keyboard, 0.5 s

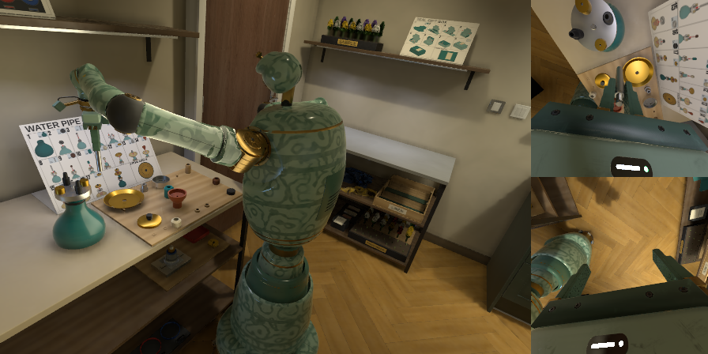R 327 542 1560, 0 100 0, 54 0 84, 110. L -499 418 930, 0 100 0, -37 0 93, 16. Base. Camera 716, 6 44 89, 99 -13 0

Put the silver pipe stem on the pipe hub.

L> a31 r11 s76 q19 x15
